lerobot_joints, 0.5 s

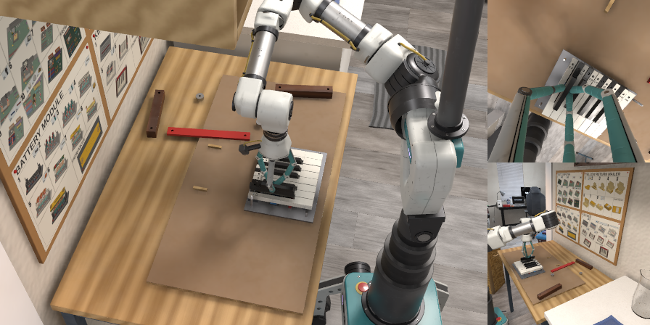R joints 120 38 -114 121 -77 73 -1, 389 -76 81, 0 0 -100, -20 -98 0, 6, tips 0 -14 200, 6 5 198, -6 5 198. Torso joints 281. Base. Camera 420 1043 1513, 3 -64 -77, -100 -3 -1
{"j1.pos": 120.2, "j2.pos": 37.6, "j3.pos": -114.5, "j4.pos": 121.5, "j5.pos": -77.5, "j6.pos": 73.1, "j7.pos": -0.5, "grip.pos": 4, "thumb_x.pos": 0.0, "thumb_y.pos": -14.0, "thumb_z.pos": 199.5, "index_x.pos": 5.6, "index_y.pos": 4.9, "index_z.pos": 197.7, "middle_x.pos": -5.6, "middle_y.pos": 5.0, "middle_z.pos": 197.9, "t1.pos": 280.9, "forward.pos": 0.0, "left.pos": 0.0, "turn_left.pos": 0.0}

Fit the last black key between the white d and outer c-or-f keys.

{"j1.pos": 119.2, "j2.pos": 38.0, "j3.pos": -114.8, "j4.pos": 120.9, "j5.pos": -77.9, "j6.pos": 72.4, "j7.pos": -0.9, "grip.pos": 0, "thumb_x.pos": 0.0, "thumb_y.pos": -1.5, "thumb_z.pos": 195.6, "index_x.pos": 3.4, "index_y.pos": -4.8, "index_z.pos": 195.5, "middle_x.pos": -3.4, "middle_y.pos": -4.8, "middle_z.pos": 195.6, "t1.pos": 280.9, "forward.pos": 0.0, "left.pos": 0.0, "turn_left.pos": 0.0}
